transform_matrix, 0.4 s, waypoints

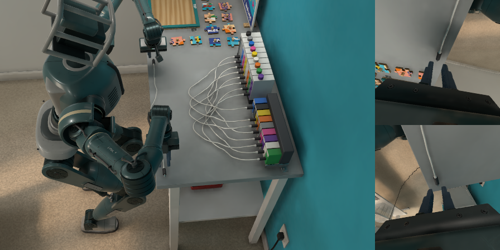R 295 -265 60, 1 -34 -94, 100 2 0, 21. L 290 282 59, 0 34 -94, -100 -1 -1, 21. Base. Camera 260 -1014 1348, 9 57 -81, 99 -11 3
right matrix: -0.014 1.000 0.007 0.295 0.940 0.015 -0.341 -0.265 -0.342 0.002 -0.940 0.060; gripper: 0.021
left matrix: 0.016 -1.000 0.001 0.290 -0.941 -0.015 0.339 0.282 -0.339 -0.006 -0.941 0.059; gripper: 0.021
base: 0.000 0.000 0.000

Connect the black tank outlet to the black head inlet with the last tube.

right matrix: 0.000 1.000 -0.008 0.293 0.941 -0.003 -0.339 -0.264 -0.339 -0.008 -0.941 0.013
left matrix: 0.015 -1.000 0.001 0.288 -0.941 -0.014 0.338 0.282 -0.338 -0.006 -0.941 0.014
